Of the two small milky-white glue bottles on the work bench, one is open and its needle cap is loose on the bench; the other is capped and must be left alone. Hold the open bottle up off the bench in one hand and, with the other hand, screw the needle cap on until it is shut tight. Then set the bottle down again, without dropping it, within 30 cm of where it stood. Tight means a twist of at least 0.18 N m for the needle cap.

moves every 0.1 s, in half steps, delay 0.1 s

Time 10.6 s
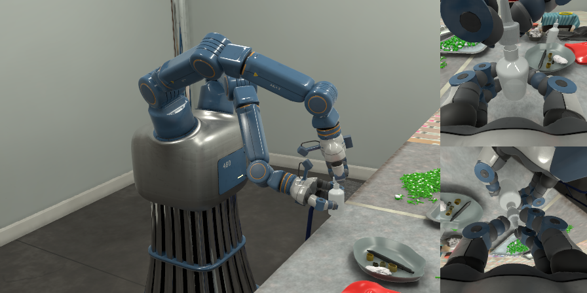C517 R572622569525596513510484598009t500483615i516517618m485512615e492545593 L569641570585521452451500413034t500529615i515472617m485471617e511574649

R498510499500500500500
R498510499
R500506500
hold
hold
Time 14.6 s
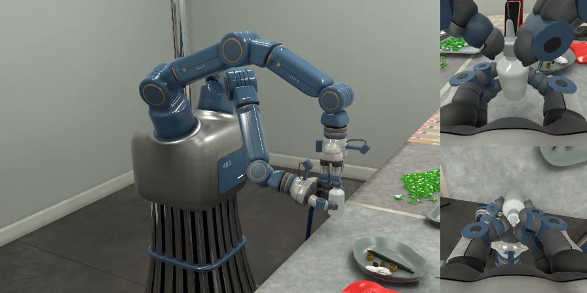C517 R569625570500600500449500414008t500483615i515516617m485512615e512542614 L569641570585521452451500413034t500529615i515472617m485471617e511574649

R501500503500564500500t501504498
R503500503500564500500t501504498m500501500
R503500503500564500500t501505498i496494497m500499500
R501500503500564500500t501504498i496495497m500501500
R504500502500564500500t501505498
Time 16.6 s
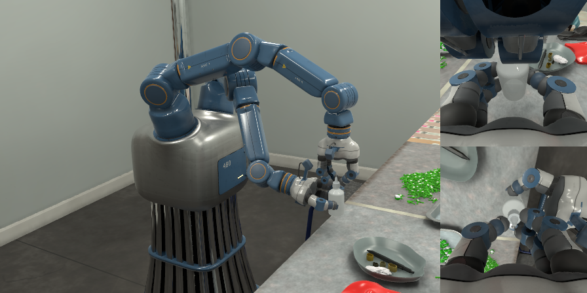C517 R571625571500600500415500553010t500482615i515518618m485512616e518546621 L569641570585521452451500413033t500528615i516473617m485472617e511574649

Rt500497500i499503500m500504500 Li500516493
Rt500494500i499506500m500507501
Rt500494500m500507501
Rt500496501i500503500m500507502
Rt500498500
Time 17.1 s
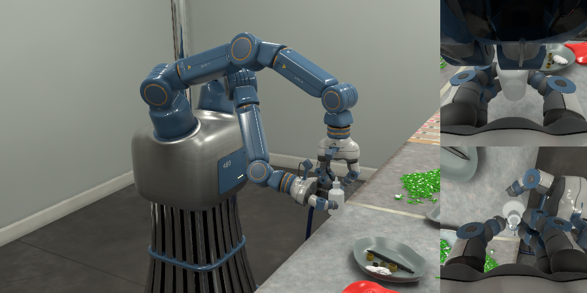C517 R571625571500600500415500553023t500476616i514523618m485520616e518546621 L569641570585521452451500413033t500528615i516473617m485472617e511574649

hold
R500504500
R500510500500494500500
R499508502500464500500m500501500
R497502503500432500500
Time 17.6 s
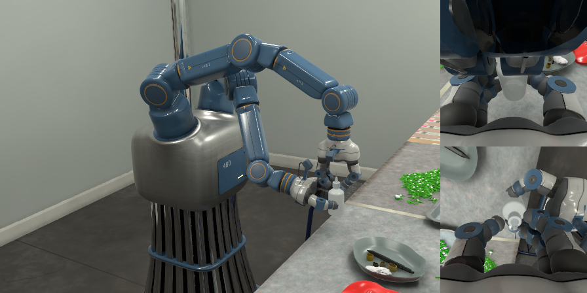C517 R572627571500600500409500542025t500475615i515523618m485522617e518547620 L569641570585521452451500413033t500528615i516473617m485472617e511574649

R495498502500418500500
R494498499500416500500
R496498500500414500500
R496498500500414500500
R495498498500416500500
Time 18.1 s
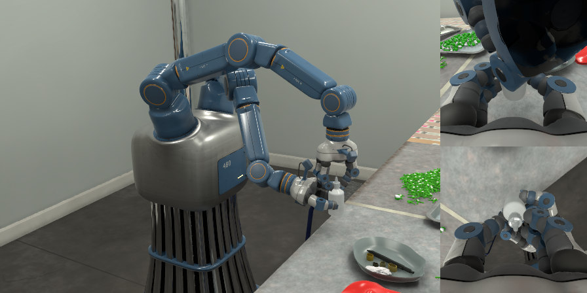C517 R571627571500600500404500471025t500475615i515523618m485523617e516545618 L569641570585521452451500413033t500528615i516473617m485472617e511574649

R495500498501416498500
R496500498501416498500
R497498497500416500500
R497498497500416500500
R497500497500416500500
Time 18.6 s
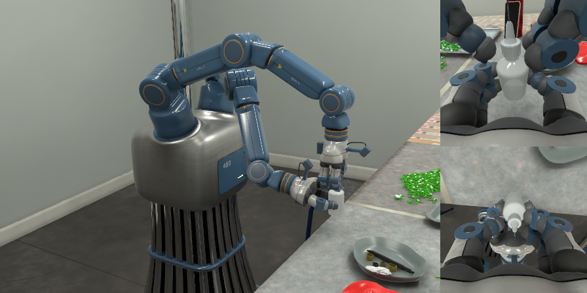C517 R569627570500600500463500407025t500475615i515523618m485523617e512544613 L569641570585521452451500413033t500528615i516473617m485472617e511574649

R499500497500416500500
R500498496500416500500
R502498496500414500500
R502498496500414500500
R501498498501416498500
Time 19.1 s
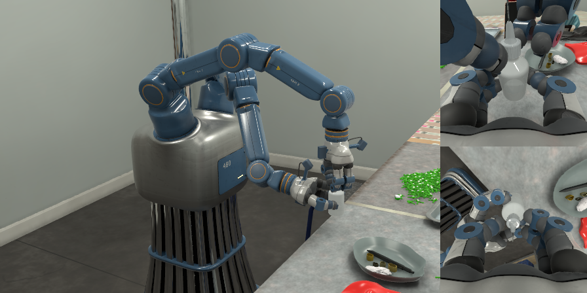C517 R570627569500600500535500406025t500475615i515523618m485523617e510545610 L569641570585521452451500413033t500528615i516473617m485472617e511574649

R501500498501416498500
R501500498500416500500
R502500496499416502500
R505498498500416500500
R504498500500416500500
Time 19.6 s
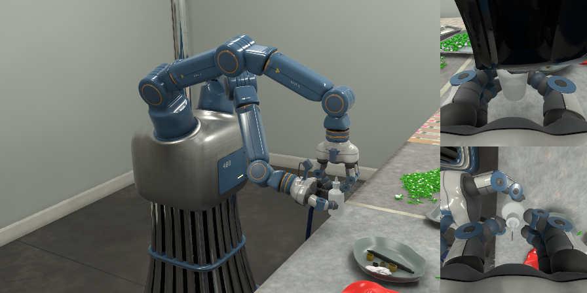C517 R570627568500600500592500461025t500475615i515523618m485523617e508546607 L569641570585521452451500413033t500528615i516473617m485472617e511574649

R502500501500416500500
R504500502500416500500
R504500500500416500500
R504498502500414500500
R503500503502414501500
